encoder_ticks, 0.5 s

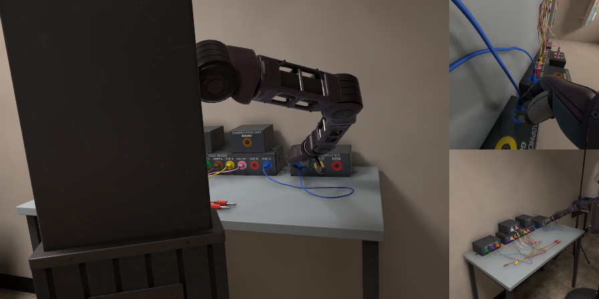R joints 35 75 -65 72 2 16 10, 520 -493 44, 69 -41 -60, 51 86 0, 7, tips 13 25 104, 14 51 106, 5 38 52, -9 36 47, -18 35 43. Torso joints 646. Base. Camera -656 -73 363, 97 -14 -19, -16 -98 -8
2441,2907,1311,2863,2074,2232,2157,7,13,25,104,14,51,106,5,38,52,-9,36,47,-18,35,43,646,0,0,2048

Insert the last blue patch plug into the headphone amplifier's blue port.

2430,2936,1300,2912,2077,2220,2171,11,13,22,104,13,56,106,5,37,59,-9,35,51,-18,33,46,646,0,0,2048
